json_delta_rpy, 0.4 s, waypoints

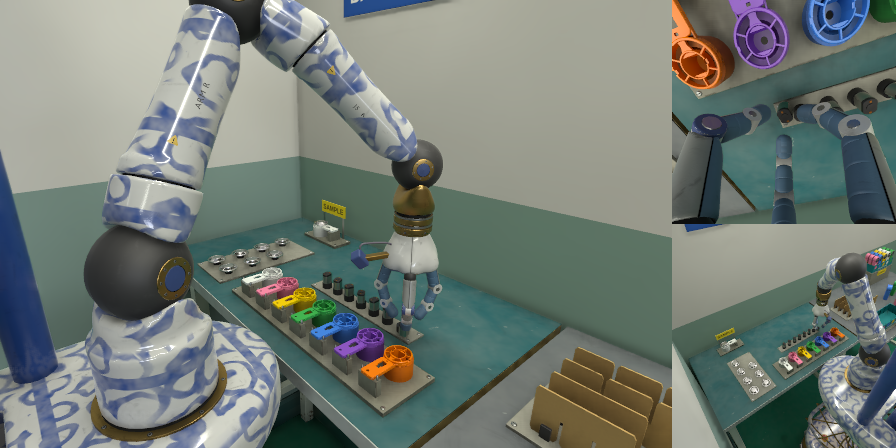R 430 -86 52, -1 1 -100, 75 66 1, 32, tips 0 -24 147, 20 12 147, -21 12 147. Base. Camera -41 -468 416, 61 73 -32, 77 -64 -1

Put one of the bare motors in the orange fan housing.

{"arm": {"position": {"x": 0.0, "y": -0.1, "z": -15.3}, "rotation": {"roll": 0.7, "pitch": -0.8, "yaw": -0.2}, "grip": 0.10, "thumb": {"thumb_x": 0.0, "thumb_y": 9.4, "thumb_z": 0.0}, "index": {"index_x": -7.5, "index_y": -4.6, "index_z": 0.2}, "middle": {"middle_x": 7.3, "middle_y": -4.6, "middle_z": 0.2}}, "base": {"forward": 0.2, "left": 0.0, "turn_left": 0.0}}
